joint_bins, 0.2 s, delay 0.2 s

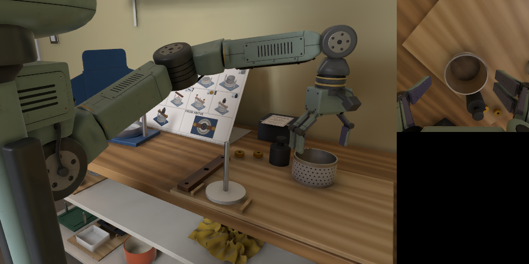R joints 8 112 90 71 69 98 59, 641 -427 94, 0 1 -100, -65 76 0, 120. Torso joints 576. Base. Camera -60 -438 356, 85 41 -33, 43 -90 0

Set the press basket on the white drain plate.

128 128 128 128 128 128 128 255 128 128 128 128
